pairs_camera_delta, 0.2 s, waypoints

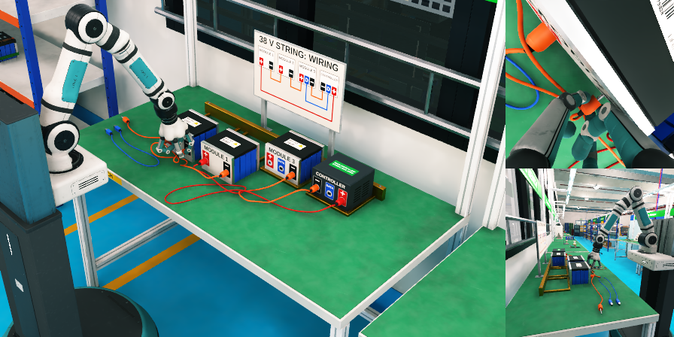R -264 -67 2559, 19 70 69, 69 40 -60, 21, tips 0 -12 149, -18 8 91, 8 18 145, -13 20 149, -26 -8 108. Base. Camera 1394, 1 -84 -54

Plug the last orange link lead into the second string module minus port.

position x=+0 y=-1 z=+1 rotation rx=-0.3 ry=-0.3 rz=+0.3 grip=-15 thumb thumb_x=+0 thumb_y=+18 thumb_z=-11 index index_x=+2 index_y=+0 index_z=+2 middle middle_x=-4 middle_y=-16 middle_z=-8 ring ring_x=+4 ring_y=-7 ring_z=-3 little little_x=-1 little_y=+0 little_z=+0 | base forward=+0 left=+0 turn_left=+0.0
